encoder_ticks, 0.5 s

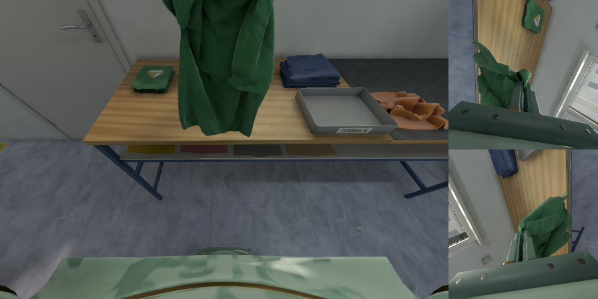R joints 134 23 -75 107 -142 128 127, 473 -61 444, 71 1 -71, -71 0 -71, 5. L joints 154 27 -100 108 127 -98 18, 481 79 443, 70 -1 -71, 71 -3 70, 5. Torso joints 288. Base. Head 0 55. Camera 159 0 472, 57 0 -82, 0 -100 0
3573,2310,1189,3268,436,3503,3488,5,3800,2352,911,3274,3491,931,2254,5,288,0,0,2048,2048,2674

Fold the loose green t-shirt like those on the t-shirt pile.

3504,2316,1187,3301,455,3504,3518,0,3753,2355,892,3305,3505,952,2266,0,288,0,0,2048,2048,2674
